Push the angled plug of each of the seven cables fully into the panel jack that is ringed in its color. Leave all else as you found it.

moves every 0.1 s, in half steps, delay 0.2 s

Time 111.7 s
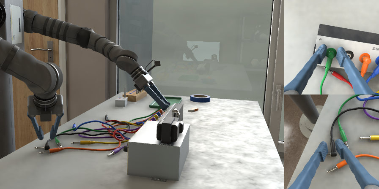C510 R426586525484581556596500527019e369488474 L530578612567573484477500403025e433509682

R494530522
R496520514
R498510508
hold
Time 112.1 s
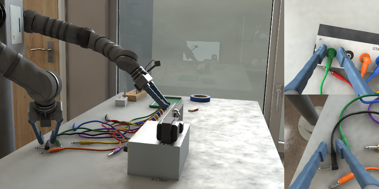C510 R425592530485581556596500526019e371489474 L530578612567573484477500403025e433509682

hold
R498504502500500500481
hold
hold
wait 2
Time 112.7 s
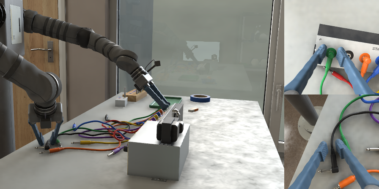C510 R425593531485581556596500526019e371489474 L530578612567573484477500403025e433509682

R500502502
R502500502 L500498500
R502490502 L494492500
R502478502 L488480502
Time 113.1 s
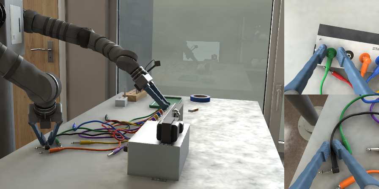C510 R425593531485581556597500526007e371489474 L530578612567573484477500403025e433509682

R502458504500498498500 L474466504498502502500
R508444512502496494500e470496497 L460454503498504504500
R521444530504490486500 L448452493494512508500
R533452549506484478500 L438460479488520514500
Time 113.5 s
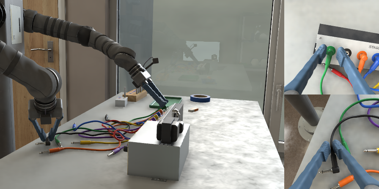C510 R425587532485582556596499527006e368488474 L526573612566573483476499403025e434505688

R541464565507476470500 L431470467484528520500
R547470575507474464500 L427476461482534524500
R549472579507474462500 L425478457480536526500
R551474581507474462500 L423478457478536526500
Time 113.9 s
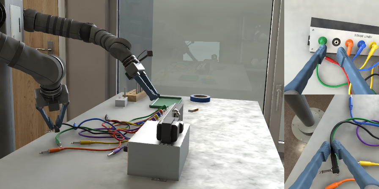C510 R432580542491581558591482539006e369488474 L515567607555577469463489408025e434502697

R551478581507474462500 L423482455478538526500
R551484579509472460500 L423484457478538526500
R551488579509472460500 L423488457478538528500
R551492579509474460500 L423490457478536528500
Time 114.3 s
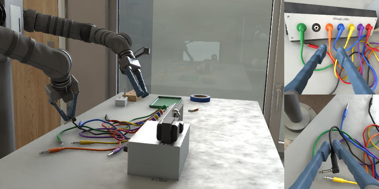C510 R440576556500579561576461551006e377489475 L501564600534579449447471420025e433504702

R551496581507474462500 L423494457478536526500
R549500581507474462500 L421498457478538526500
R549500579507474462500 L423500459478538526500
R547500575507476462500e560512521 L423502459480536526500
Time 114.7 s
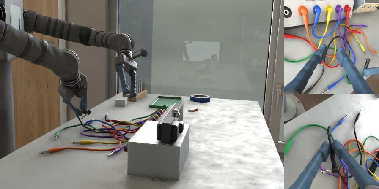C510 R449575571507575565555442560006e387491478 L488562592509575435437453438025e432509701

R541500563507480468500 L425504457480534524500
R531500549506484474500 L433506457482530520500
R519500530504490484500 L447516457488522516500
R508500514 L461522457492514510500
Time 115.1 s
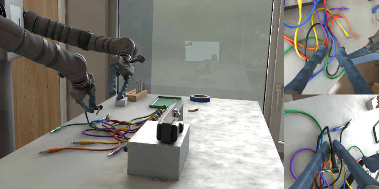C510 R456575582513570570534431564006e396493482 L475563585484567427434438458025e431514695

L475524466
L488518478
L496510490
hold
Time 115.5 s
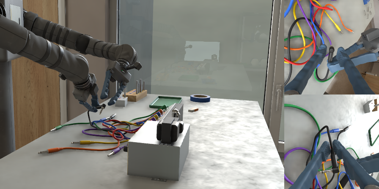C510 R457575584513569571530429564006e397494483 L470567578476563426435433464025e430518689

hold
hold
hold
L500504496
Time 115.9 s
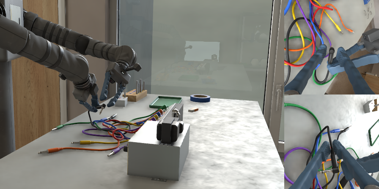C510 R457575584513569571531429564006e397494483 L470567578476563426435433464025e430518688

L498508490498498500500
L494514482498496498500
L490518478498494498500
L490514480
L494512484498496500500
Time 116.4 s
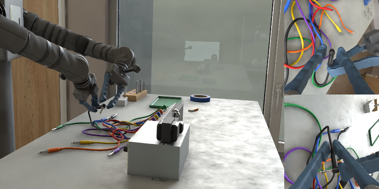C510 R457575584513569571531429564006e397494483 L469569575478563425435433463025e429520687

hold
hold
hold
L500500500500500500475
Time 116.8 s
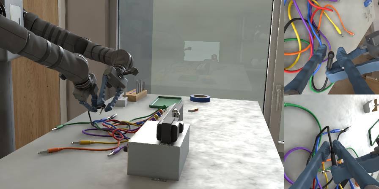C510 R457575584513569571531429564006e397494483 L468571573479562424436433463025e429521687

hold
hold
hold
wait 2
R500500500500500500512
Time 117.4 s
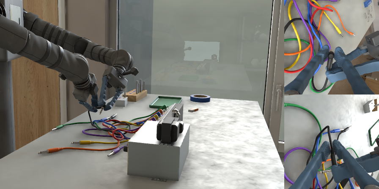C510 R457575584513569571531429564006e397494483 L468571573479562424436433463012e429521687

hold
hold
hold
hold
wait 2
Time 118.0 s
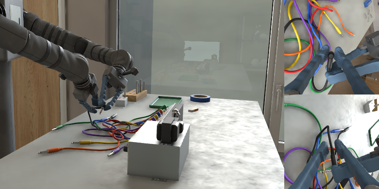C510 R457575584513569571531429564019e397494483 L468571573479562424436433463012e429521687

R498492492
R496482482
R493466458 L502498502502500498500
R489456436 L508498504502498496500
R484454410 L522494512506492492500
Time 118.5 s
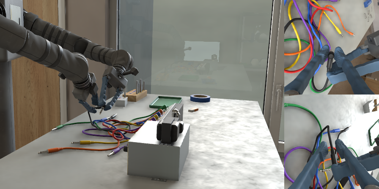C510 R457573582513569571531429564019e394493481 L468571573479562424436433463012e429521687

R480458398 L538492519512486486500
R482468406 L556486529518478480500
R487476426 L571484537522474474500
R491488456 L579482541522470472500
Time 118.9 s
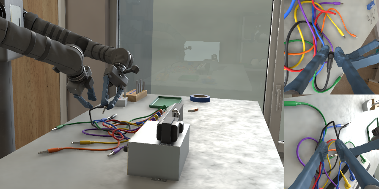C510 R454565567514569571531429564019e380489476 L473570576487566426434439456012e430518690

R498494480 L579482541523470470500
L579484543523470470500
L581486543523470470500
R500500500 L581490543523470470500
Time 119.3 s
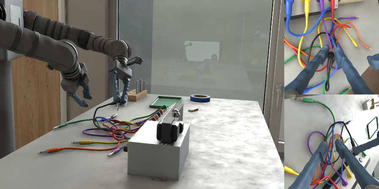C510 R453563559514569571530429564019e376488475 L486567583512576436435457437012e433508694

L579494543523470470500
L579500543524470472500
L579502543524470472500
L579504545523468470500
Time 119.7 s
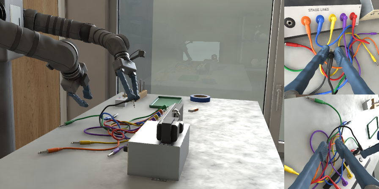C510 R453563559513569571531429564019e376488475 L500566591536580451442478421012e434501693

L577504543523470470500
L573506537522472472500
L565510531520476478500
L548516519514484484500
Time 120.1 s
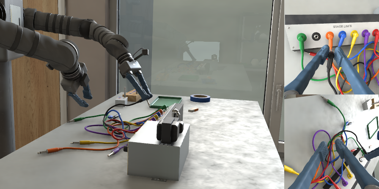C510 R453563559513569571531429564019e376488475 L513566599556577471456498410012e435497687

L530516509
L516514504
hold
hold
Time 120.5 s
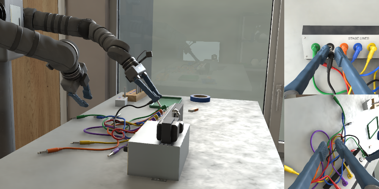C510 R453563559513569571531429564019e376488475 L521569602565574482464509407012e435499681

hold
hold
hold
hold
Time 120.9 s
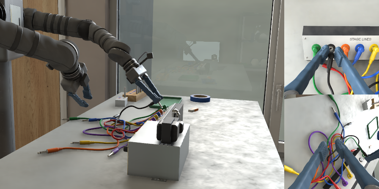C510 R453563559513569571531429564019e376488475 L522569602565574482464509407012e435499681

hold
hold
hold
L504506498500500498500
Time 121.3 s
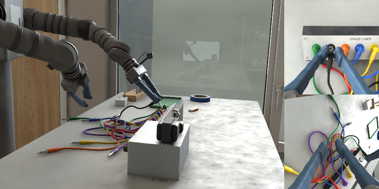C510 R453563559513569571531429564019e376488475 L522569602565574482464509407012e435499681

L508510498
L510518496
L514520498500500498500
L514522496
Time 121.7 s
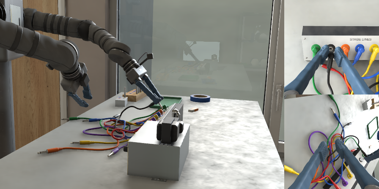C510 R453563559513569571531429564019e376488475 L523571602566573482465509407012e435501680

L514522498
L510516498
L506508498
hold
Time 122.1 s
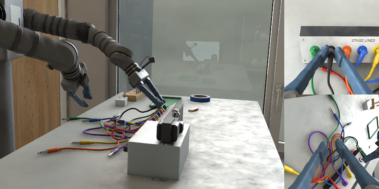C510 R453563559513569571531429564019e376488475 L525574601566573482465509407012e434503677

hold
hold
hold
hold
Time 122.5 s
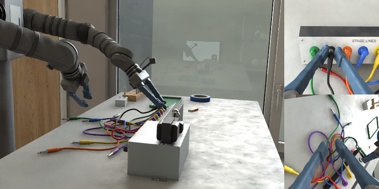C510 R453563559513569571530429564019e376488475 L525574601566573482465509407012e434504677

L508512498
L512520496
L518528496
L520530496
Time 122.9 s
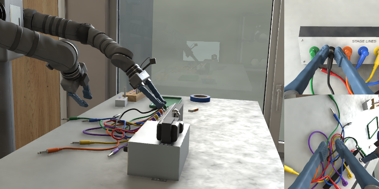C510 R453563559513569571531429564019e376488475 L526576601566573482465509407012e433505676

L520530496
L516524496
L508512498
L506508498
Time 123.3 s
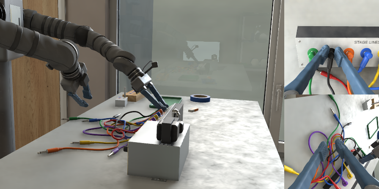C510 R453563559513569571530429564019e376488475 L528578601566573482465509407012e433507673

L502504500
L500500500
hold
hold
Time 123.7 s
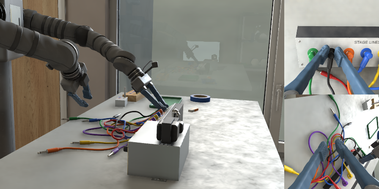C510 R453563559513569571531429564019e376488475 L528578601566573482465509407012e433507673

hold
L498498500500500500513
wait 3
L500500500
hold
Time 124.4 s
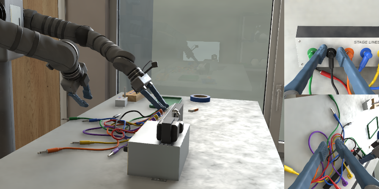C510 R453563559513569571531429564019e376488475 L527578601566573482465509407025e433506674

L500500500
L494492502
L488482504
L478464512
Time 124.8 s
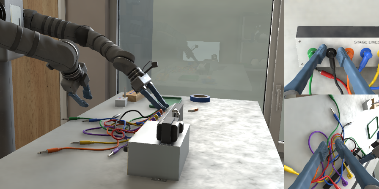C510 R453563559513569571531429564019e376488475 L527578601566573482465509407025e433506674

L470448525
L471438552
L475438576
L484444592
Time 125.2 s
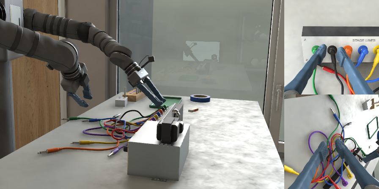C510 R453563559513569571531429564019e376488475 L523570605567572482465509407025e435500683

L488450594
L493464574
L497478550
L498490524
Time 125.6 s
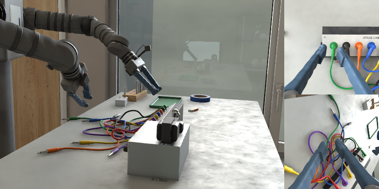C510 R453563559513569571531429564019e376488475 L520561620567572482465509407025e434493701

hold
hold
hold
hold
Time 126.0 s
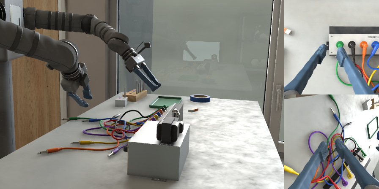C510 R453563559513569571531429564019e376488475 L520560623566573482465509407025e434492704

hold
hold
hold
hold
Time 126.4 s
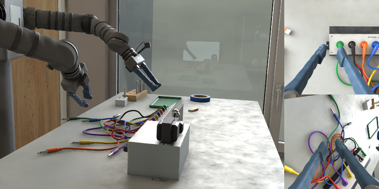C510 R453563559513569571531429564019e376488475 L520560623566573482465509407025e434492704

hold
hold
hold
hold
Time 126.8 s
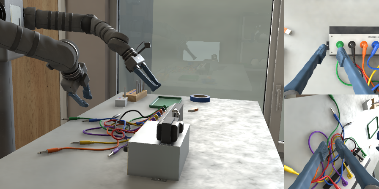C510 R453563559513569571531429564019e376488475 L520560623566573482465509407025e434492704

done
